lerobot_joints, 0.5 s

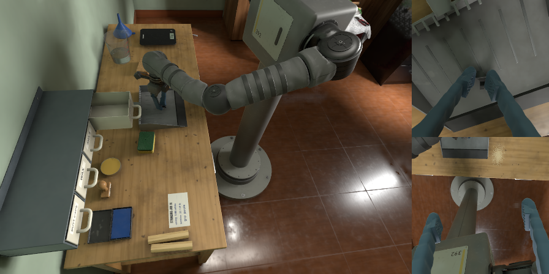R joints 127 47 -75 123 -96 137 -140, 290 -178 1257, 0 0 -100, -7 -100 0, 124. L joints 67 -7 -91 65 -142 99 -5, 492 -141 772, 0 0 -100, -75 -66 0, 15. Camera 646 601 1617, -28 -49 -83, -91 40 7
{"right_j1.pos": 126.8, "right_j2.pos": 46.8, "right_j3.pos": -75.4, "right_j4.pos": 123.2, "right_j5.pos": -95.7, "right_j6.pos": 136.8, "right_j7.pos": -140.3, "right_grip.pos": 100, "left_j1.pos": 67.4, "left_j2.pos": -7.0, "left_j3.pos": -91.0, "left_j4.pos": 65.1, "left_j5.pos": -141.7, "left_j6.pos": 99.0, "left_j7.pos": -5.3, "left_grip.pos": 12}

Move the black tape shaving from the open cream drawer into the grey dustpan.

{"right_j1.pos": 126.8, "right_j2.pos": 46.8, "right_j3.pos": -75.4, "right_j4.pos": 123.2, "right_j5.pos": -95.7, "right_j6.pos": 136.8, "right_j7.pos": -140.3, "right_grip.pos": 100, "left_j1.pos": 67.6, "left_j2.pos": -6.9, "left_j3.pos": -91.0, "left_j4.pos": 65.4, "left_j5.pos": -141.6, "left_j6.pos": 99.2, "left_j7.pos": -5.3, "left_grip.pos": 33}
